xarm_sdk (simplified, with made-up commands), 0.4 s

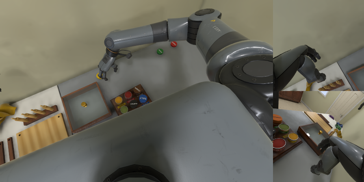R 490 -11 130, -1 1 -100, -33 94 1, 59, tips 17 9 123, 27 84 125, 6 84 124, -13 40 67. L 481 384 366, 0 -1 -100, -98 -19 0, 53, tips 17 -12 124, 27 -81 125, 6 -81 125, -13 -41 66. Base. Head -23 69. Camera 112 -21 747, 33 -14 -93, -39 -92 0
right.set_servo_cartesian([489.9, -11.1, 130.2, 179.6, -0.2, -160.4])
right.set_gripper_position(518)
right.move_thumb(16.6, 9.0, 123.3)
right.move_index(27.0, 84.0, 124.5)
right.move_middle(5.6, 84.0, 123.9)
right.move_ring(-13.1, 40.0, 66.7)
left.set_servo_cartesian([480.7, 383.9, 365.6, -179.9, -0.7, -79.0])
left.set_gripper_position(468)
left.move_thumb(16.5, -12.0, 123.6)
left.move_index(26.7, -81.5, 124.7)
left.move_middle(5.6, -81.3, 124.7)
left.move_ring(-13.1, -40.5, 66.3)
base.move(0.0, 0.0, 0.0)
head.move(-22.9, 68.8)

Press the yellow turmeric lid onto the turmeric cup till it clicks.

right.set_servo_cartesian([483.5, -11.4, 133.6, 179.7, 0.2, -160.4])
right.move_thumb(16.6, 9.3, 123.3)
right.move_index(27.3, 84.0, 124.5)
right.move_middle(5.6, 83.9, 123.9)
right.move_ring(-13.1, 39.9, 66.8)
left.set_servo_cartesian([473.4, 382.7, 369.2, -179.5, -0.7, -79.0])
left.set_gripper_position(466)
left.move_thumb(16.5, -12.3, 123.6)
left.move_index(27.2, -81.1, 124.7)
left.move_middle(5.6, -80.5, 124.6)
left.move_ring(-13.3, -40.5, 66.4)
base.move(13.3, 0.1, 0.7)
